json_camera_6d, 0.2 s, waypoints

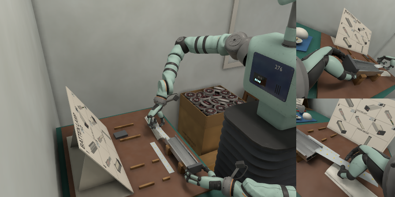R 43 141 1088, 22 97 11, -87 24 -43, 10, tips 15 22 91, 15 53 92, 6 37 56. L 175 266 861, -37 -23 90, 93 -17 33, 54, tips 13 -6 105, 17 -73 105, 4 -73 105. Base. Camera 1532, 0 -87 -49
{"right": {"position": [0.043, 0.141, 1.088], "rotation": [0.445, 0.001, -0.895, -0.869, 0.244, -0.432], "gripper": 0.010, "thumb": [0.015, 0.022, 0.091], "index": [0.015, 0.053, 0.092], "middle": [0.006, 0.037, 0.056]}, "left": {"position": [0.175, 0.266, 0.861], "rotation": [-0.075, -0.960, -0.271, 0.928, -0.167, 0.334], "gripper": 0.054, "thumb": [0.013, -0.006, 0.105], "index": [0.017, -0.073, 0.105], "middle": [0.004, -0.073, 0.105]}, "base": [0.000, 0.000, 0.000]}

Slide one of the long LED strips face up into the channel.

{"right": {"position": [0.062, 0.153, 1.070], "rotation": [0.371, 0.006, -0.929, -0.912, 0.191, -0.363], "gripper": 0.006, "thumb": [0.014, 0.024, 0.089], "index": [0.015, 0.050, 0.091], "middle": [0.006, 0.037, 0.056]}, "left": {"position": [0.175, 0.267, 0.862], "rotation": [-0.076, -0.960, -0.271, 0.925, -0.170, 0.341], "gripper": 0.038, "thumb": [0.015, -0.038, 0.099], "index": [0.017, -0.053, 0.103], "middle": [0.004, -0.061, 0.102]}, "base": [0.000, 0.000, -0.001]}
